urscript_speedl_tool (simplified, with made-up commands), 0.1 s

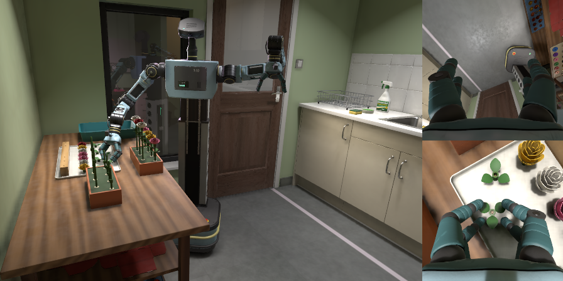R -511 541 1405, -5 82 -57, -100 0 9, 28, tips 19 -22 131, 19 22 131, -19 23 131, -19 -22 131. L 306 160 1455, 0 100 0, -100 0 8, 112, tips 19 66 131, 19 -66 131, -19 -66 131, -19 66 131. Base. Camera 578, 1 29 96, 100 -3 0

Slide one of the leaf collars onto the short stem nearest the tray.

right: speedl(in_tool([-0.005, -0.002, 0.004, 0.00, 0.00, 0.00]), a=5)
right: rq_move(209)
right: set_thumb([0.000, 0.020, 0.000])
right: set_index([0.000, -0.026, 0.000])
right: set_middle([0.000, -0.020, 0.000])
right: set_ring([0.000, 0.026, 0.000])
left: speedl(in_tool([0.000, 0.000, 0.000, 0.00, 0.00, 0.00]), a=5)
left: rq_move(0)
left: set_thumb([0.000, 0.000, 0.000])
left: set_index([0.000, 0.000, 0.000])
left: set_middle([0.000, 0.000, 0.000])
left: set_ring([0.000, 0.000, 0.000])
set_base([0.000, 0.000, 0.00])
